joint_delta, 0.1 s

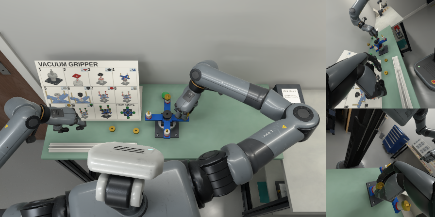R joints 30 88 -40 121 121 -76 -86, 391 -263 149, 0 -1 -100, -50 87 -1, 18, tips 16 27 123, 25 60 124, 6 63 124, -13 40 66. L joints 15 76 -15 133 102 -69 -37, 417 184 207, -1 0 -100, -9 100 0, 13, tips 17 -26 108, 26 -67 109, 6 -44 75, -13 -41 66. Torso joints 748. Camera -40 -46 1141, 43 -12 -89, -26 -97 0

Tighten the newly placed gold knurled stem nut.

R447574523545522645607483t504534486i499486494m500482493r500500497 L499500501500500500499500t500500500i500500500m500500499r500500500
